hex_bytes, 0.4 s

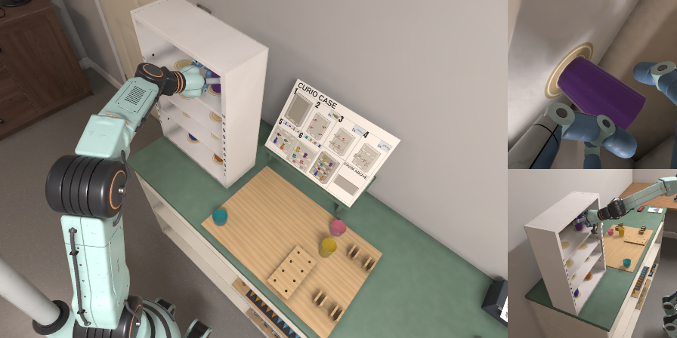R -85 627 776, 59 47 65, 31 -88 35, 70, tips 0 28 103, 44 25 146, -44 25 147. Base. Camera 1071, 5 82 57, 100 -7 0

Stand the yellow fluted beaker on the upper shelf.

7E76BF52D7FB7F6806817800800800800800800800800800800800800
